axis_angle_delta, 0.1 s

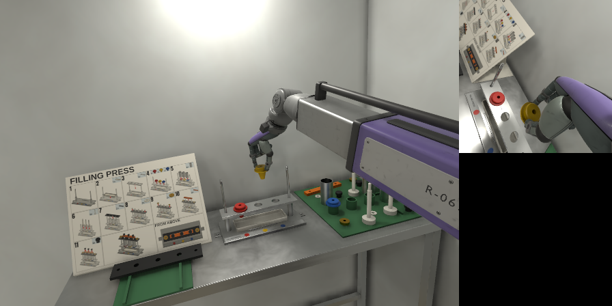R 752 170 1075, 0 0 -100, 86 52 0, 11, tips 14 27 122, 15 74 123, 7 33 70, -8 28 64, -17 31 57. Base. Camera 8 356 1366, 95 -12 -29, -16 -98 -14

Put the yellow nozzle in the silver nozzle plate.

position: 0.1 2.4 -5.2; rotation: 0.34 -0.24 -0.91 0.9; gripper: 0.0; thumb: 0.1 1.5 -0.4; index: 0.2 -1.4 -0.2; middle: 0.0 0.0 0.0; ring: 0.0 0.0 -0.1; little: 0.1 0.0 0.0
base: 0.0 0.0 0.0
